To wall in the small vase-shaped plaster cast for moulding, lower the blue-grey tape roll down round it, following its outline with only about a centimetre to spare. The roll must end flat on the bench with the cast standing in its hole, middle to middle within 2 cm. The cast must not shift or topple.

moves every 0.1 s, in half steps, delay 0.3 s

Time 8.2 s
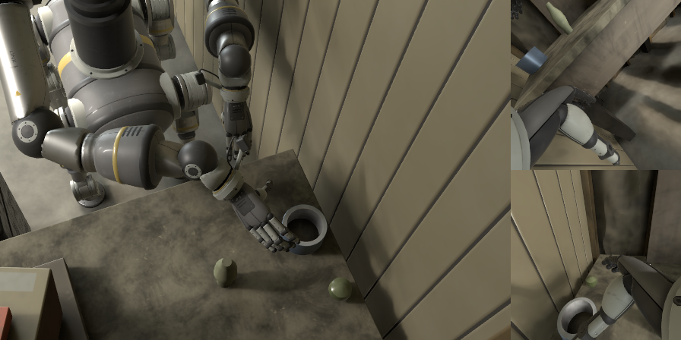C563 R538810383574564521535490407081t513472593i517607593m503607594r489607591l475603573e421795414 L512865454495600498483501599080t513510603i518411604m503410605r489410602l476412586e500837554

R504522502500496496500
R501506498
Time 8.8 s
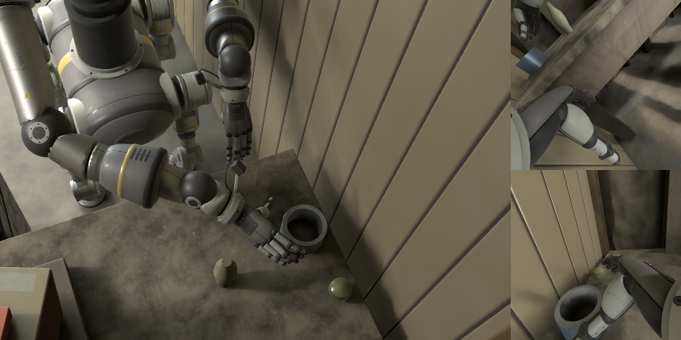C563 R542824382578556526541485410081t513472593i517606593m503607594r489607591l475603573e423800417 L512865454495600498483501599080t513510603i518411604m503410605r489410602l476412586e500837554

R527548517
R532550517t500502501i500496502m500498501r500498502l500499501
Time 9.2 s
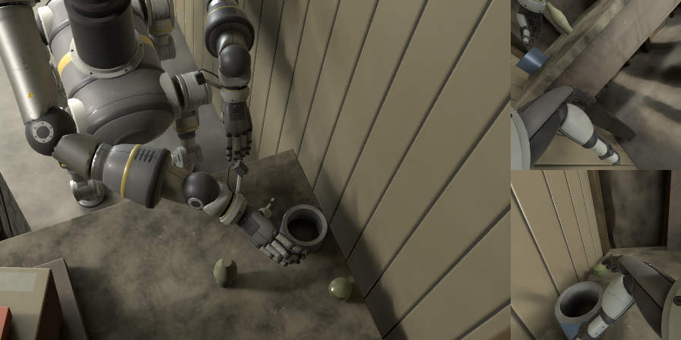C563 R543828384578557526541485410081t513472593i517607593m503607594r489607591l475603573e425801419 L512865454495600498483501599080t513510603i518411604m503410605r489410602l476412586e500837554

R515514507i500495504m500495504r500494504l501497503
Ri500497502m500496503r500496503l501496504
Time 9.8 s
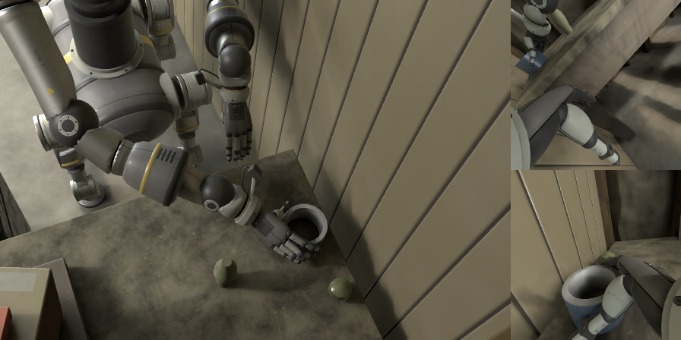C563 R550837388578557526541485410081t513477596i518600598m503601599r490600596l476598577e434803424 L512865454495600498483501599080t513510603i518411604m503410605r489410602l476412586e500837554

Rt500504502i500501500m500494503r500495503l500496503
Rt500503502m500495503r500496503l500496503
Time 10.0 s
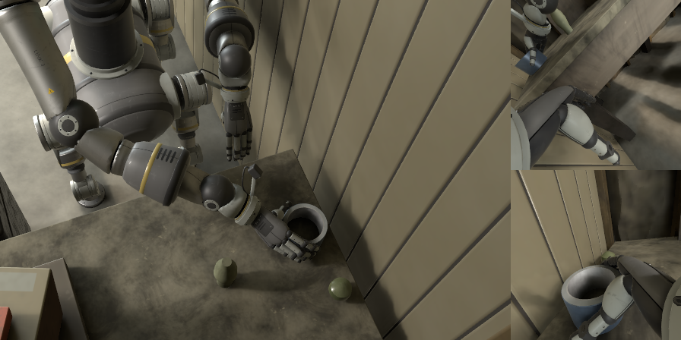C563 R550837388578557526541485410081t513478597i518599598m503599600r490599597l477596580e434803424 L512865454495600498483501599080t513510603i518411604m503410605r489410602l476412586e500837554

Rt500503501m500495502r500495502l500496503
Rt500503502m500499501r500494501l500495503
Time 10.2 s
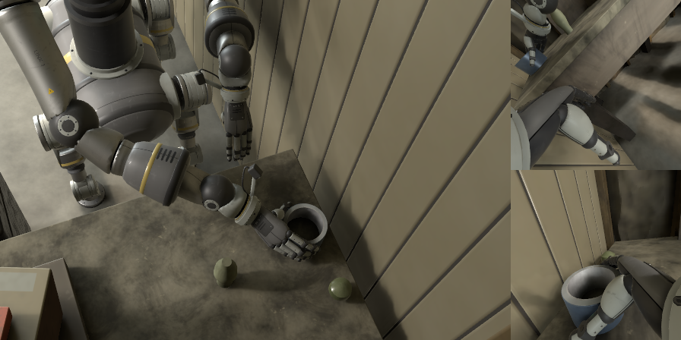C563 R550837388578557526541485410081t513481599i518600598m503595602r490595599l476593582e434803424 L512865454495600498483501599080t513510603i518411604m503410605r489410602l476412586e500837554

Rt500504502r500494500l500495503
Rt500510503i500493503m500496501r499500500l500499500
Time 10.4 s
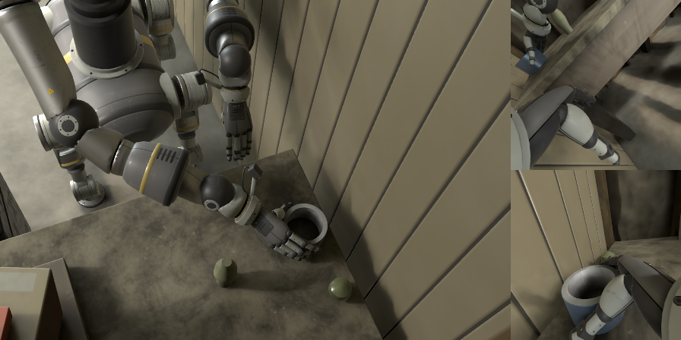C563 R550837388578557526541485410081t513482600i518601598m503592604r490593601l476591584e434803424 L512865454495600498483501599080t513510603i518411604m503410605r489410602l476412586e500837554

Rt501520504i500489505m500493501r500502500
Rt501528504i500485505m500490501r500501501l500502499
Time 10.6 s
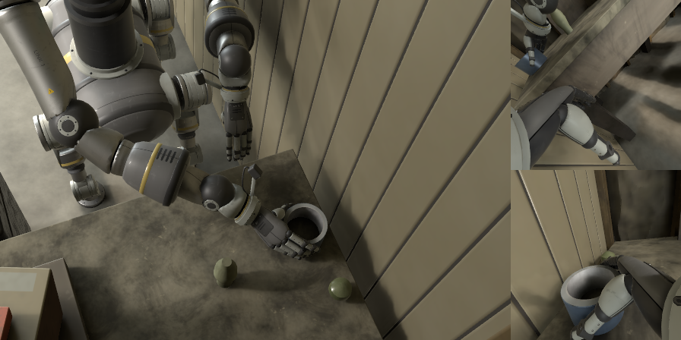C563 R550837388578557526541485410081t512484600i518601598m503591605r490589602l476588586e434803424 L512865454495600498483501599080t513510603i518411604m503410605r489410602l476412586e500837554

Rt501524503m500489501r500499501
Ri499487504m500488501r500496501l500500501
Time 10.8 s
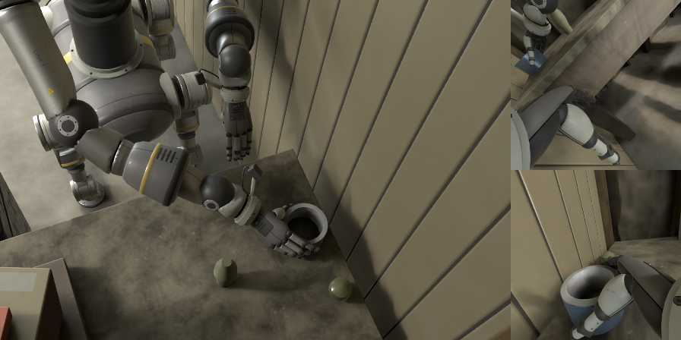C563 R550837388578557526541485410081t512486602i518600598m503591605r489588602l476586587e434803424 L512865454495600498483501599080t513510603i518411604m503410605r489410602l476412586e500837554

Rt500523502i499489504
Rt500524502m500488501
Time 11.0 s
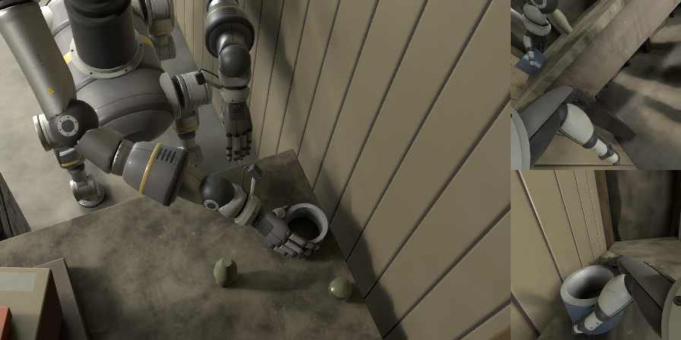C563 R550837388578557526541485410081t513491603i518596600m503591605r489589602l476587586e434803424 L512865454495600498483501599080t513510603i518411604m503410605r489410602l476412586e500837554

R500498500i500489504
R500482500e493490490
R498460499
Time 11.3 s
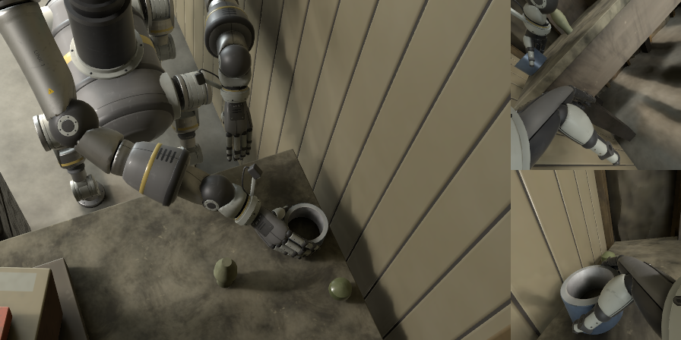C563 R550837388578557526541485410081t513491603i517595600m503590605r489588603l476587586e434803424 L512865454495600498483501599080t513510603i518411604m503410605r489410602l476412586e500837554

R494440495500502500500
R490428493
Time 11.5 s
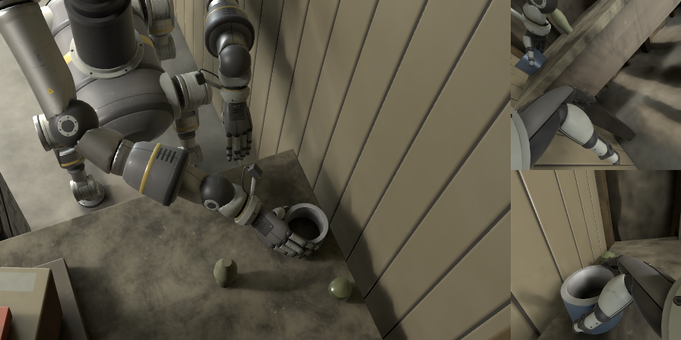C563 R550837388578557526541485410081t513492603i517595600m503590605r489588602l476587586e434803424 L512865454495600498483501599080t513510603i518411604m503410605r489410602l476412586e500837554

R478416485500504500500t499522502m501486501r501496501
R465412479500508500500
